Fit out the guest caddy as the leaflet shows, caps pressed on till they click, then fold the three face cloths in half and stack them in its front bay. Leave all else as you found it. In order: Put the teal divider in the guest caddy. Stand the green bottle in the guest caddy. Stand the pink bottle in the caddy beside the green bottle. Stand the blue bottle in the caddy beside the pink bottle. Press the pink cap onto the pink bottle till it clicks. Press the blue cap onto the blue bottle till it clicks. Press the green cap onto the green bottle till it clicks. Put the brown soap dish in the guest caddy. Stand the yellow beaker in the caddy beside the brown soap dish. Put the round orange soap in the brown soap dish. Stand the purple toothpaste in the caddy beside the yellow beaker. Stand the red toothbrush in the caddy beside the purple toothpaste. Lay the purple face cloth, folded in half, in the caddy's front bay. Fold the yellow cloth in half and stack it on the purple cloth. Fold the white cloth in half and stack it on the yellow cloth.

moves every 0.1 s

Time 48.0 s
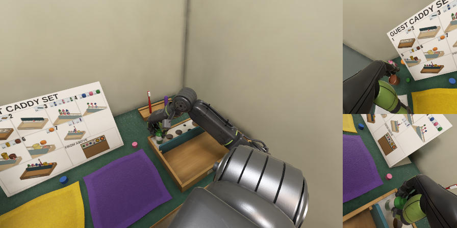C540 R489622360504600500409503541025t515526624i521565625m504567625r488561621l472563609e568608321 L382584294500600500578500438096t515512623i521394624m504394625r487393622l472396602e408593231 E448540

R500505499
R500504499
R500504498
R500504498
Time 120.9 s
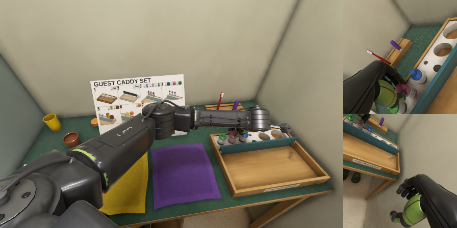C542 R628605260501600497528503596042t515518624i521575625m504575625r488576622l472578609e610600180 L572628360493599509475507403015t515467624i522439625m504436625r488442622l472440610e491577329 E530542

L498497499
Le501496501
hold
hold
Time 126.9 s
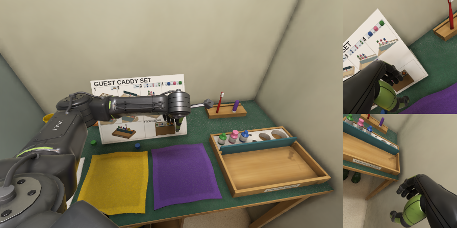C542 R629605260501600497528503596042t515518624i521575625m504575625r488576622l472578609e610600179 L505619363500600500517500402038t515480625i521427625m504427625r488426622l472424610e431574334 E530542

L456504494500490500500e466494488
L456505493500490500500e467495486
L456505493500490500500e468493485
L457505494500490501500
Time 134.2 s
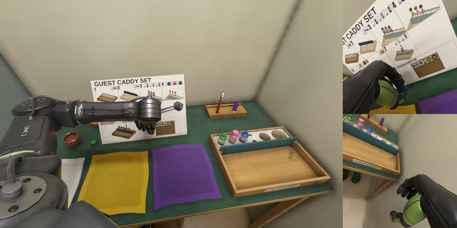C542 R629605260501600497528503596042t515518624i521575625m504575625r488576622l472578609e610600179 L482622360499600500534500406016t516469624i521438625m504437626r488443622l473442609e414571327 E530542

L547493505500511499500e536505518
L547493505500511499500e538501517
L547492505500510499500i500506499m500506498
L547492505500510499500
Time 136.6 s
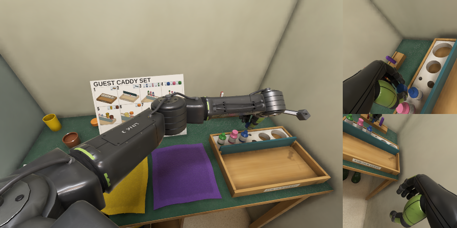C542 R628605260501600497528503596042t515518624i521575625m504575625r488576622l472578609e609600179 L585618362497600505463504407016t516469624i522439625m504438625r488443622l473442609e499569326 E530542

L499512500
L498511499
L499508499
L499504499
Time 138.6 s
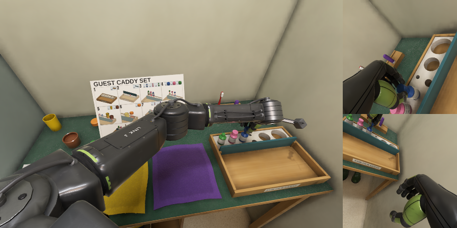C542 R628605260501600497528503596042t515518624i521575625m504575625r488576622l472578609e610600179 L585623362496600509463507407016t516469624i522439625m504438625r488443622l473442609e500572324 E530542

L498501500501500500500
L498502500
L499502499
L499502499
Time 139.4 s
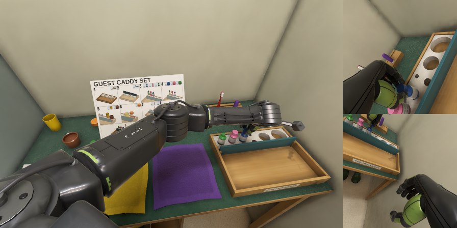C542 R628605260501600497528503596042t515518624i521575625m504575625r488576622l472578609e610600179 L585626362496599509463507408016t516469624i522439625m504438625r488443622l473442609e500573324 E530542

L498501499
L499501499
L499501500
L499501500
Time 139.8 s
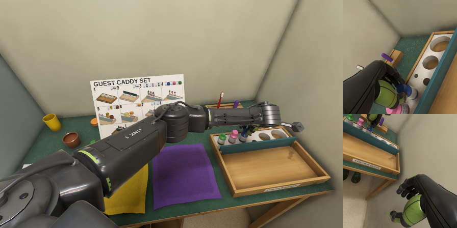C542 R628605260501600497528503596042t515518624i521575625m504575625r488576622l472578609e610600179 L585627362496599510463507408016t516469624i522439625m504438625r488443622l473442609e500574324 E530542

L498502500
hold
hold
L498499500
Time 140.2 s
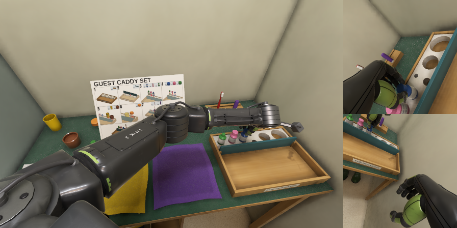C542 R628605260501600497528503596042t515518624i521575625m504575625r488576622l472578609e610600180 L585627362496599510463507408015t516469624i522439625m504438625r488443622l473442609e500574324 E530542

hold
Lt499485495i499507498
hold
hold
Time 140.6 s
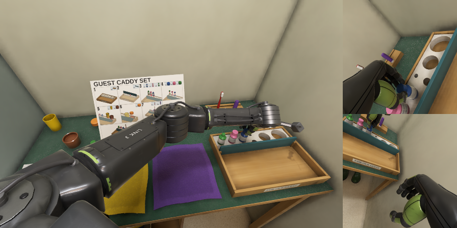C542 R628605260501600497528503596042t515518624i521575625m504575625r488576622l472578609e610600180 L585627362496599509463507408016t515469624i521439625m504438625r488443622l473442609e500574324 E530542

hold
Lt501482494i499510497m501509496
L498500500t501481494m501510496
L498501500t501480493
L499502499
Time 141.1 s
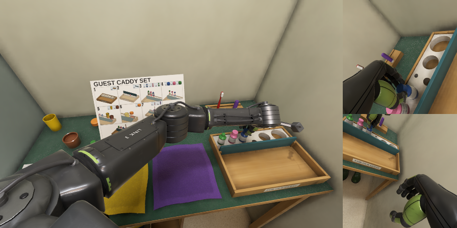C542 R628605260501600497528503596042t515518624i521575625m504575625r488576622l472578609e610600180 L585627362496599510463507408015t515469624i521439625m504438625r488443622l473442609e500574324 E530542

hold
L498503500
L498503500
L498504500
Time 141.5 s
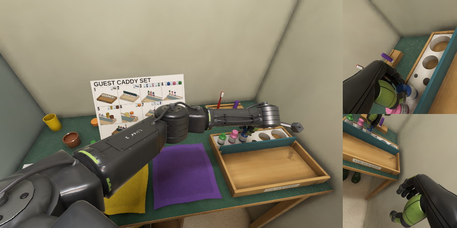C542 R628605260501600497528503596042t515518624i521575625m504575625r488576622l472578609e610600180 L585627362496599510463508408015t515468624i521439625m504438625r488443622l473442609e500574324 E530542

hold
L498505500
hold
hold
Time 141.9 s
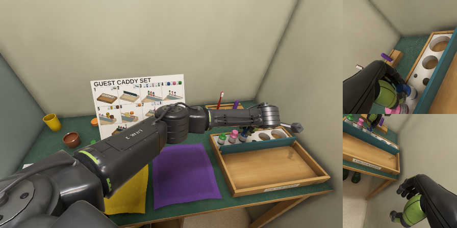C542 R628605261501600497528503596042t515518624i521575625m504575625r488576622l472578609e610600180 L585628362496599510462508408015t515468624i521439625m504438625r488443622l473442609e501575324 E530542

hold
L498502500
L498500500
L498498500
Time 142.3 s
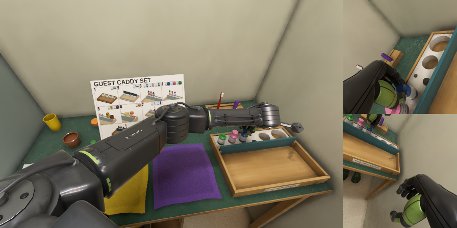C542 R628605261501600497528503596042t515518624i521575625m504575625r488576622l472578609e610600180 L585627362496599509463507408015t515468624i521439625m504437625r488443622l473442609e501574324 E530542

L498496500
L498494500
L498493499
L498494499
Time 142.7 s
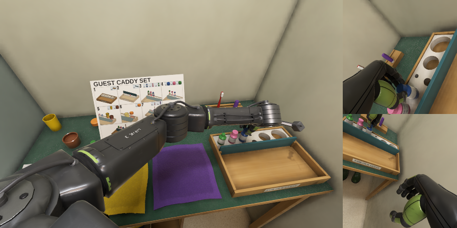C542 R628605260501600497528503596042t515518624i521575625m504575625r488576622l472578609e610600179 L585626361496599509463507408015t515468624i521439625m504437625r488443622l473442609e500574324 E530542

hold
hold
hold
L499500500
L499502500
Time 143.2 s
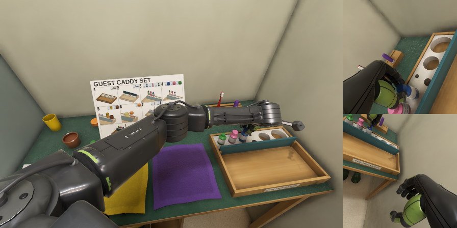C542 R628605260501600497528503596042t515518624i521575625m504575625r488576622l472578609e610600179 L585626362496599509463507408015t515468624i521439625m504437625r488443622l473442609e500574324 E530542

L499503499
L498503499t502481494i499511496m501511495
L498501500
hold
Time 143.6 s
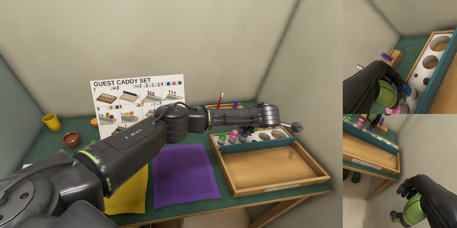C542 R628605260501600497528503596042t515518624i521575625m504575625r488576622l472578609e610600179 L585627362496599509463507408015t516469624i521439625m504438625r488443622l473442609e500575324 E530542

hold
Lt500487496i499506498m500508496
Lt500490497i500505498m500506497
Lt500497499i500502499m500502499
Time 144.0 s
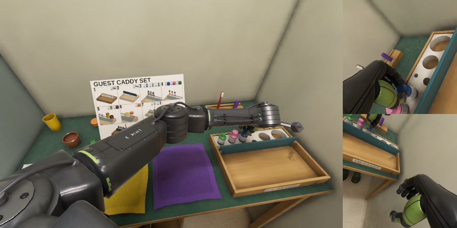C542 R628605260501600497528503596042t515518624i521575625m504575625r488576622l472578609e610600179 L585627362496599509463507408016t516469624i521439625m504438625r488443622l473442609e500574324 E530542

Lt500501500i500499500m501499500r500499500l500499500
Lt500503500i500497500m501497500r500496500l500496500
Lt500504500i500495500m500495500r500494500l500494500
Lt500509500i500490500m500490500r500487500l500490500
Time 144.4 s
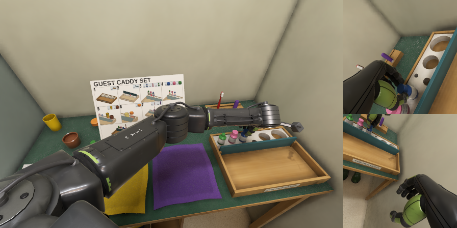C542 R628605260501600497528503596042t515518624i521575625m504575625r488576622l472578609e610600179 L585627362496599510463507408024t516473624i521435625m504434625r488438622l472437609e500574324 E530542

Lm499492500r500488500l500490500
Lt499504500i500495500m500496500l500490500
hold
hold
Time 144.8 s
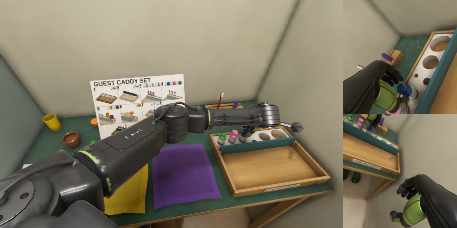C542 R628605260501600497528503596042t515518624i521575625m504575625r488576622l472578609e610600179 L585627362496599510463507408036t515479624i521428625m504428625r488428622l472426609e500574323 E530542

hold
L499496499
L499492499
L499486499e501490502
L498482500e500488503
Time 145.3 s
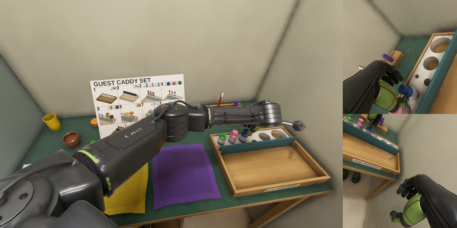C542 R628605260501600497528503596042t515518624i521575625m504575625r488576622l472578609e610600179 L585624361496599510463507408036t515479624i521428625m504428625r488427622l472426609e500573324 E530542

L498480500e500487503
L498481499e501490502
L498485499
L499489499
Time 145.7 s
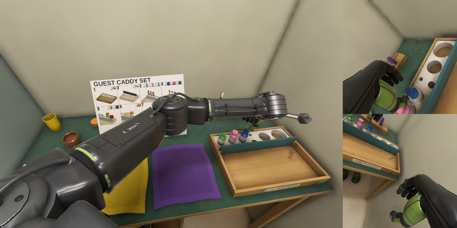C542 R628605260501600497528503596042t515518624i521575625m504575625r488576622l472578609e610600179 L585617362496599510463507408036t515479624i521428625m504428625r488427622l472426609e500568326 E530542

L499494500
hold
hold
L498499499
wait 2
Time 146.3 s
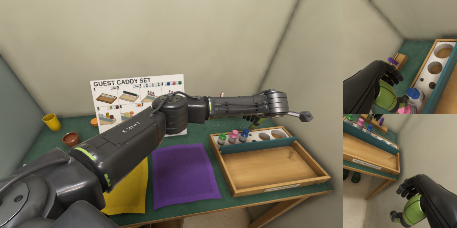C542 R628605260501600497528503596042t515518624i521575625m504575625r488576622l472578609e610600179 L585616362496599510463507408036t515479624i521428625m504428625r488427622l472426609e500568326 E530542

Le502510496
Le503519493
L499500499e504523490
L499500499e505522489
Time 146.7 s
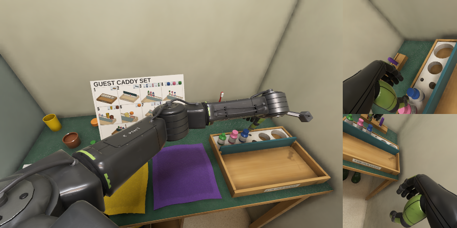C542 R628605260501600497528503596042t515518624i521575625m504575625r488576622l472578609e610600179 L585616362496599509463507408036t515479624i521428625m504428625r488427622l472426609e500574323 E530542

L498500499e506521488
Le506520487
L499500499500501500500e508519485
Le509517484
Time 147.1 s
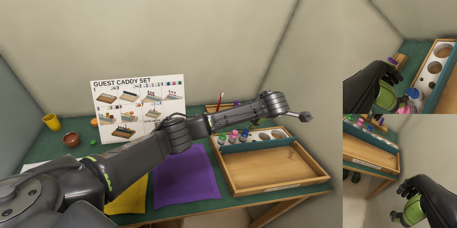C542 R628605260501600497528503596042t515518624i521575625m504575625r488576622l472578609e610600179 L585616362496599509462507408036t515479624i521428625m504428625r488427622l472426609e502583318 E530542

Le510516482
Le510514482
L498500499e511513481
Le511510482
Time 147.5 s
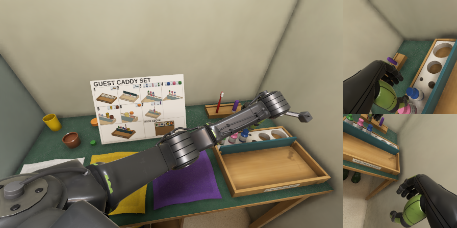C542 R628605260501600497528503596042t515518624i521575625m504575625r488576622l472578609e610600179 L585616362496599509462507408036t515479624i521428625m504428625r488427622l472426609e506590311 E530542

hold
hold
hold
L494498501500499500500
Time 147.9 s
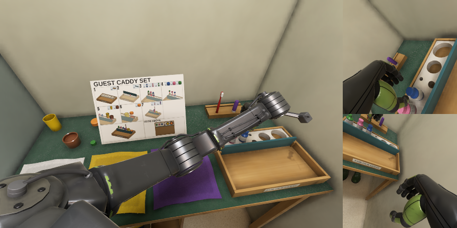C542 R628605260501600497528503596042t515518624i521575625m504575625r488576622l472578609e610600180 L585616362496599510462507408036t515479624i521428625m504428625r488427622l472426609e508591308 E530542

L488498503500498500500e493502506
L479498506499497499500e484505513
L470498508499496499500e475505520
L461497511498494499500e467505524
